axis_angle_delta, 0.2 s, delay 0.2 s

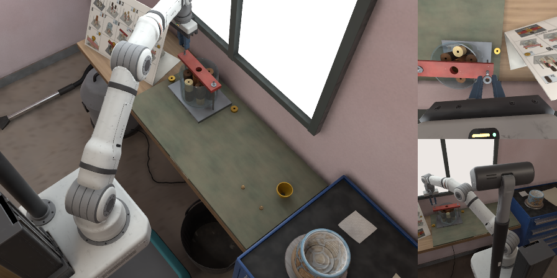R 677 350 232, 0 0 -100, -3 100 0, 20. Base. Camera 8 -555 1285, 36 41 -84, 75 -66 0

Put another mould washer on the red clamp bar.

position: 0.0 0.0 -2.1; rotation: 0.70 0.71 0.00 0.5; gripper: 1.8
